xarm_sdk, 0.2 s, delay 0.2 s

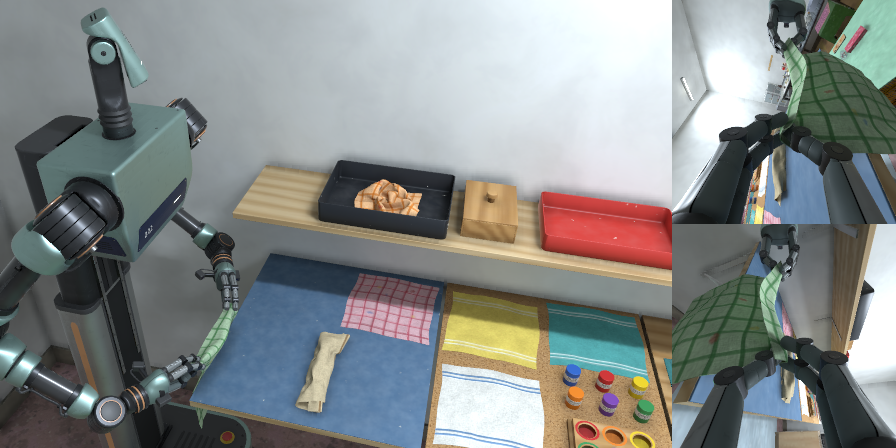R 215 -116 868, 48 87 -13, 26 0 97, 0, tips 0 -7 146, 12 4 148, -12 1 146. L 213 103 867, 48 -87 -13, -26 0 -97, 0, tips 0 5 146, 12 -4 147, -12 -2 147. Base. Camera 754 -1015 1975, -18 80 -56, 97 23 2
right.set_servo_cartesian([214.7, -115.8, 868.0, 97.5, -12.9, 149.1])
right.set_gripper_position(0)
right.move_thumb(0.0, -7.0, 146.0)
right.move_index(11.5, 4.3, 147.6)
right.move_middle(-11.5, 1.1, 146.4)
left.set_servo_cartesian([213.4, 103.0, 867.0, -97.8, -12.9, -149.2])
left.set_gripper_position(0)
left.move_thumb(0.0, 5.3, 145.8)
left.move_index(11.5, -3.5, 146.7)
left.move_middle(-11.5, -1.8, 147.5)
base.move(0.0, 0.0, 0.0)

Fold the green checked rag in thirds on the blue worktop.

right.set_servo_cartesian([219.2, -116.5, 912.2, 93.0, -5.9, 149.9])
right.move_thumb(0.0, 10.4, 136.1)
right.move_index(11.5, -11.0, 140.1)
right.move_middle(-11.5, -10.4, 139.7)
left.set_servo_cartesian([218.1, 102.4, 912.1, -93.1, -5.7, -150.0])
left.move_thumb(0.0, -12.2, 136.5)
left.move_index(11.5, 9.4, 140.4)
left.move_middle(-11.5, 12.8, 140.0)
